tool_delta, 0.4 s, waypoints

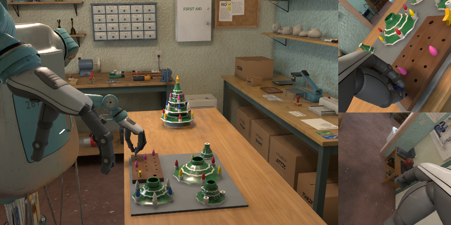R -147 206 487, 0 100 0, 96 0 -28, 96, tips 15 -12 123, 21 106 124, 4 106 125. L -153 562 1407, 0 100 0, -98 0 18, 3, tips 15 -38 124, 24 -56 126, 6 -58 125. Base. Camera 619, 0 28 96, 100 2 0

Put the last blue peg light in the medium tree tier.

R500500500 L627430470499500489497t501488496i498506497m500507497 B500500500
